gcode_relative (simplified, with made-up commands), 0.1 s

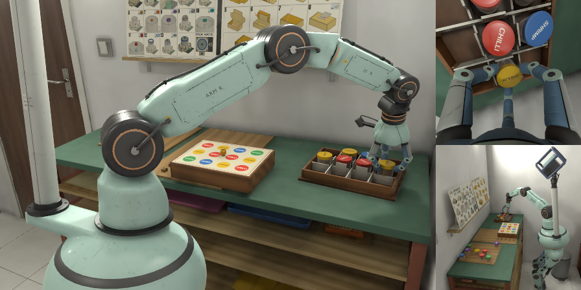R 514 -461 59, 22 2 -98, 66 -73 14, 40, tips 0 -26 146, 25 15 146, -25 14 146. Base. Camera -566 -489 535, 82 44 -37, 45 -89 -5

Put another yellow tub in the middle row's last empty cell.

G91 G1 X-0.2 Y-1.0 Z-1.9 A0.0 B0.0 C0.0 S24.9
